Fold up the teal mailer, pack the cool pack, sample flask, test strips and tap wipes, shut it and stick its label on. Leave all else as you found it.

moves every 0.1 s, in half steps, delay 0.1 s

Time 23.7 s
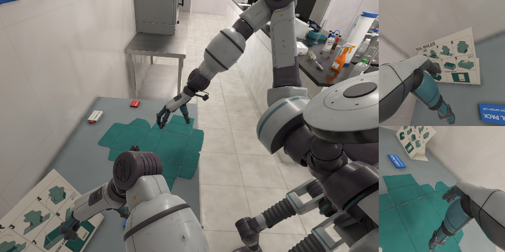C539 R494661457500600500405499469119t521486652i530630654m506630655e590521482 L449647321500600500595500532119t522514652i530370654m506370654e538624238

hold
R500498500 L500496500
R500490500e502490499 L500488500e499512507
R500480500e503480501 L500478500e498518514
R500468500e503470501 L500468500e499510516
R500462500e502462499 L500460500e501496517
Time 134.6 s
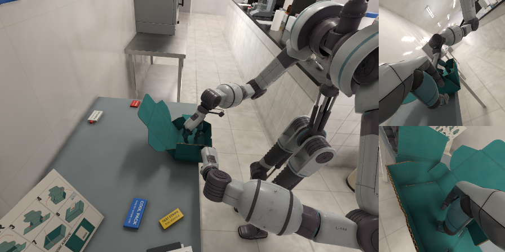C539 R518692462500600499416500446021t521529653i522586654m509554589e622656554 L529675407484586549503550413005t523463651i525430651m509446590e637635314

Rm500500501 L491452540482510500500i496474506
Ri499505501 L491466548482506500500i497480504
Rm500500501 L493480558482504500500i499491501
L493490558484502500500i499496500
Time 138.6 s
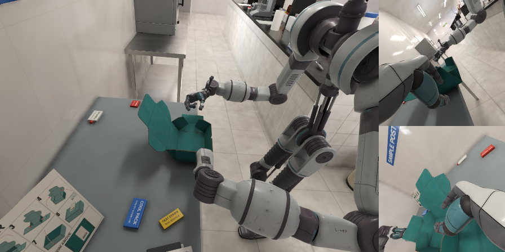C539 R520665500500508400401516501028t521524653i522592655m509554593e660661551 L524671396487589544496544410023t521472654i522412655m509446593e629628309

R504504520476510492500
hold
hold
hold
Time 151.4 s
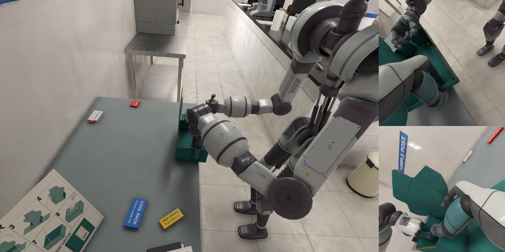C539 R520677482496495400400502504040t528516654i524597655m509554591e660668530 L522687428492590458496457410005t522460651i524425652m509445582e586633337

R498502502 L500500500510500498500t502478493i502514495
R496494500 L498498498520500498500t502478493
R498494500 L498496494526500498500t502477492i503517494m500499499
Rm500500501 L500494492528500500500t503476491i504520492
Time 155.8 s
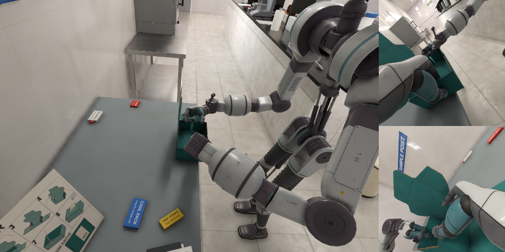C539 R519675483496494400400503504044t522514654i522602654m509554591e660666536 L522685427495598517495516401000t523455653i524429653m509444576e607634323

Re495480560
Re493478558
Re495484544
hold
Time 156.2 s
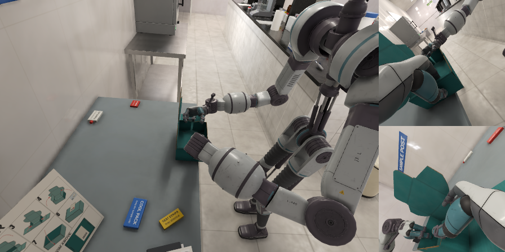C539 R519675483496494400400503504044t522514654i522602654m509554591e659662548 L522685427495598517495516401000t523455653i524429653m509444576e607634323

hold
hold
R499476540500500490500t499498500i500502501 Lt500494498i501503499m500500501
R501458576502500484500t499490501i499510501 Lt500499500i500501500
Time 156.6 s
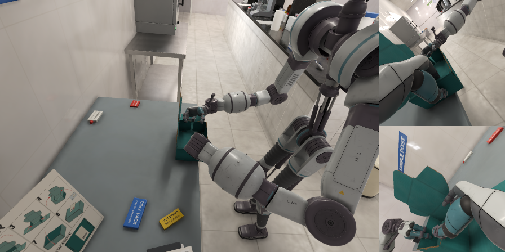C539 R520675483496494400400504504044t522514654i522602654m509554592e658661551 L522685427495598517495516401000t523455653i524429653m509444576e607634323

R511466576512504496500t500478500i500521500m500500501 Lt500501500i500499500m500500501
R527496544520506514500t500478498i500522498 L502508500
R534512515524508526500t500484497i501514497e548500487 L502468500t500501500i500499500m500500501
R534516505524508530500e550508469 L500424502498496498500i500498500
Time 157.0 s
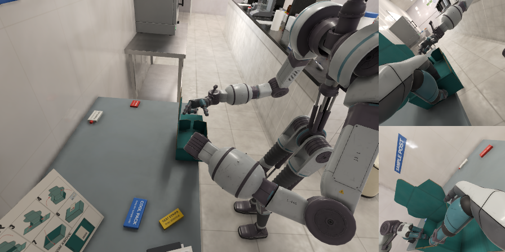C539 R523671496493504400400502507078t522491653i521626654m509554592e663655563 L522685427495599516496516401001t522457653i524428653m509443576e607634323

R536518503524508532500i500503499e549512459 L496408508498488500500t500504500i499495500m500500501
R536526505524508530500e549514453 L500432518498478496500t499511500i498490501m500500502
R536526505524508530500 L498464526496470494500t499513500i498487501m500501508
R534520503524506530500 L492480528496464496500t499513500i498486501m500504510
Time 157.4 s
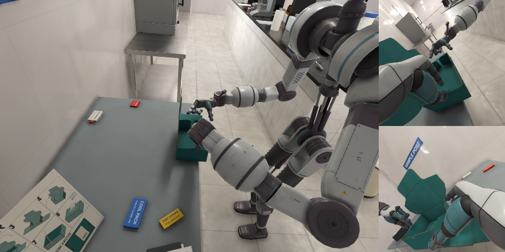C539 R530676497484520403403479512085t521486652i522628653m509554592e674657556 L522669429495599514507515401012t522464653i523420654m509443578e605630320

R534524503524506530500 L492496530496460494500t500509500i499490500m500502509
R534524505524506530500 L492498530496460496500t500506500i499495500m500500507
R534524505524508530500 L492494530494460496500i500499500m500499505
R534524505524508530500 L494496530494460496500
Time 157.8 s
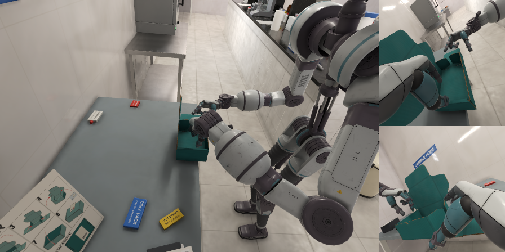C539 R536680498473532409411456511085t521486652i521629653m509554592e683659544 L520667435496599509534510407028t521475653i522408654m509446590e604633323

R534524503524506530500 L494496532494460496500
R532522506524506530500e531502450 L492498530494460496500m500500501
R532524508524508528500e532494472 L492496530494460496500
R532524508524508528500e532488496 L492496530494460496500
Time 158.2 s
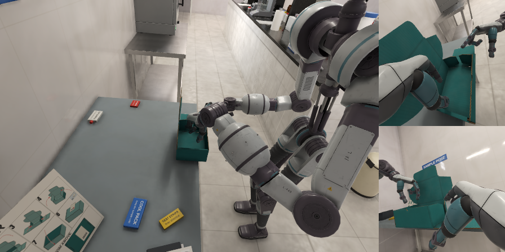C539 R543685500460541418423436506085t521486652i521629653m509554592e691660532 L518665441497600505560505420028t521476653i522408654m509446592e604639330

R534526507524506530500e530490496 L492496532494460496500
R532524508524506530500e528492490 L494506530494462496500
R530522506524508530500e526490494 L496546518494476498500
R530522506524508530500e526488500 L498590506
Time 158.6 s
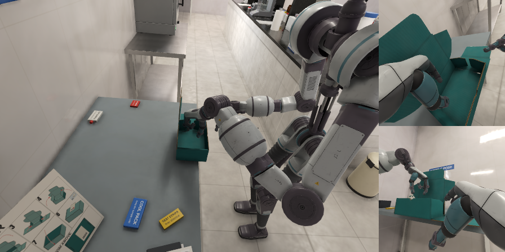C539 R549690502447545428438421497085t521486652i521629653m509554592e697658529 L517665447500600501579501439028t521476653i522408654m509446593e603646342

R532524506524506530500e522494484 L502612500
R532524508524506530500e517500460 L504606498
R530522508524508530500e513504448 L502580498
R528532508524508528500 L502558498
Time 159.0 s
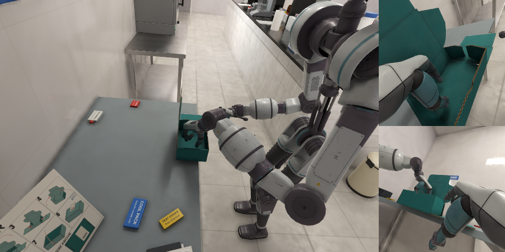C539 R554695504433543440456411485085t521486652i521629653m509554592e702657525 L517686447500600500580500440028t521476653i522408654m509446593e609650345

R516566504516504518500 L502544500
R500594502508502510500e454524477 L500532500
R478608500e432530491
R460600501e422530501 L502514500
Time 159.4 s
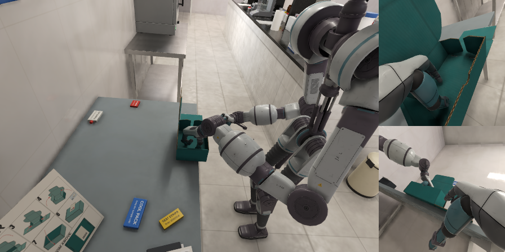C539 R557709505426540446467408477085t521486652i521629653m509554592e699660517 L517692447500600500580501440028t521476653i522409654m509446593e612652345

R428560503502498498500e412530511
R406520503e416524515 L502514498
R428500503e446514513 Li500499501
Re484504506
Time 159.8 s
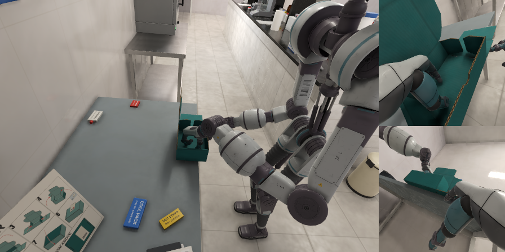C539 R542719506426540446468408476085t521486652i521629653m509554592e681666517 L517692447500600500580501440028t521476653i522409654m509446593e612651345

hold
Lt501498501i500498501
Li500498500
hold
